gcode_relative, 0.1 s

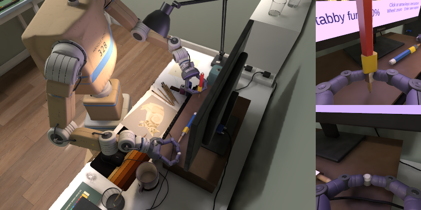R 429 -410 150, 91 -4 -41, -8 -99 -8, 9, tips 0 -14 130, 0 11 131. L 537 -102 193, 41 -87 -26, -91 -42 -3, 9, tips 0 14 130, 0 -11 131. Base. Camera 373 -811 1020, -4 61 -79, 100 3 -3

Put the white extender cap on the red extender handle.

T1 G91 G1 X-0.8 Y3.6 Z9.3 A0.0 B0.0 C1.5 S0.0
T2 G91 G1 X0.0 Y0.0 Z0.0 A0.0 B0.0 C0.0 S0.0
